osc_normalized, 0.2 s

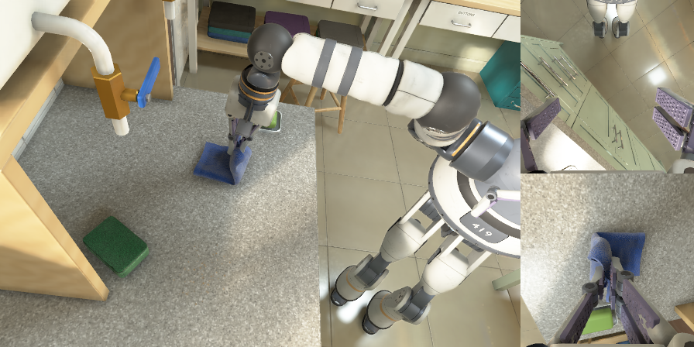R 395 -495 83, 5 -11 -99, 49 -87 12, 6. L 280 -24 178, 0 0 -100, 0 100 0, 120. Camera 754 -220 613, -51 -30 -81, -65 74 14

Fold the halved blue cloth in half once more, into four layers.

[0.092, -0.144, -0.091, -0.012, -0.017, 0.000, 1.00, 0.000, 0.000, 0.000, 0.000, 0.000, 0.000, -1.00]
